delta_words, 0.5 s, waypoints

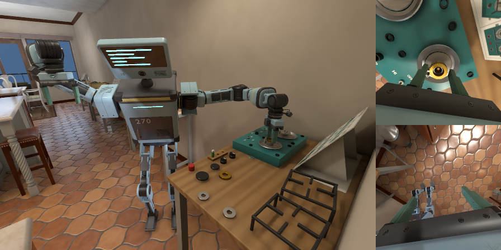R -549 147 724, 0 100 0, -100 0 -6, 110. L 441 399 822, 0 100 0, -1 0 -100, 51. Base. Camera 1343, -1 35 94, 100 2 0

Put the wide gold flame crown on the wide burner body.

R right 0 L left 23 up 30 near 15 tipaway 0 B500500500
